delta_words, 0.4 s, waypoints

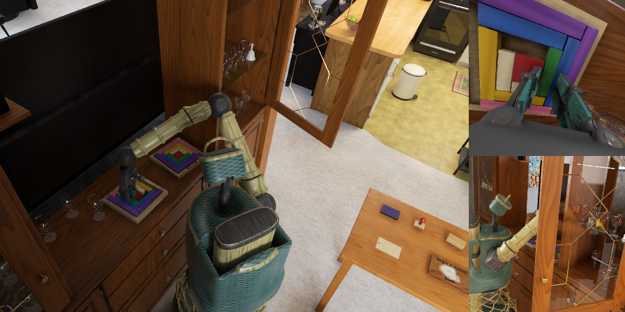R -408 1349 1071, -8 99 -14, -52 -16 -84, 32. Base. Camera 2307, 6 70 71, 100 -8 0

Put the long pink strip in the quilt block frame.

R right 21 up 33 away 7 tipnear 2 cw 1 tipleft 2 open 10 B500500500
